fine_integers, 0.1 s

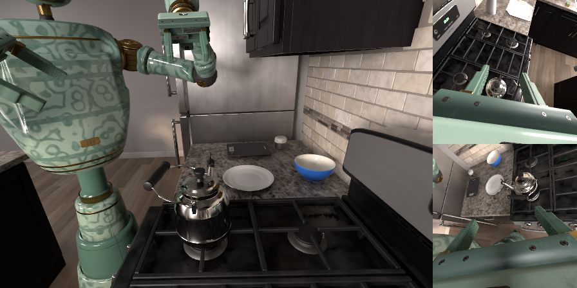R 433 -97 1336, 17 73 -66, 82 -47 -32, 110. L 545 133 1380, 64 -46 -62, -59 -80 -1, 60. Camera 919 -151 1362, -68 64 -36, 70 72 -5
43349,-9698,133561,-21479,-10547,-6840,11000,54502,13321,137963,24785,-8250,12132,5998

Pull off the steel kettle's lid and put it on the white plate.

43311,-9723,133367,-21478,-10550,-6845,11000,54564,13318,137764,24783,-8245,12122,5998
